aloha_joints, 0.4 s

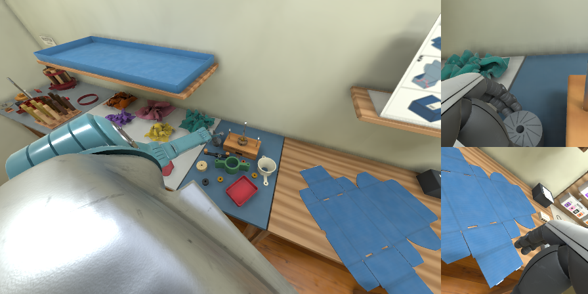R joints -13 42 9 115 36 -63 12, 385 -398 155, 0 0 -100, 100 0 0, 96, tips 15 -12 123, 21 106 124, 4 106 125. L joints 12 36 -11 61 8 -34 84, 486 524 24, 38 -19 -91, -44 -90 0, 52, tips 15 -11 125, 24 -79 126, 6 -78 126. Torso joints 447. Base. Head 47 50. Camera 83 56 699, 44 47 -77, 73 -68 0
[0.215, 0.631, -0.193, 1.066, 0.136, -0.595, 1.474, 0.54, 0.015, -0.011, 0.125, 0.024, -0.079, 0.126, 0.006, -0.078, 0.126, -0.228, 0.735, 0.151, 2.015, 0.629, -1.096, 0.212, 1.00, 0.015, -0.012, 0.123, 0.021, 0.106, 0.124, 0.004, 0.106, 0.125, 0.447, 0.000, 0.000, 0.000, 0.819, 0.873]

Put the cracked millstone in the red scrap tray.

[0.181, 0.712, -0.198, 1.316, 0.241, -0.755, 1.409, 0.78, 0.015, -0.002, 0.125, 0.024, -0.092, 0.126, 0.006, -0.092, 0.126, -0.226, 0.735, 0.150, 2.013, 0.629, -1.096, 0.211, 1.00, 0.015, -0.012, 0.123, 0.021, 0.106, 0.124, 0.004, 0.106, 0.125, 0.447, 0.000, 0.000, 0.000, 0.816, 0.872]
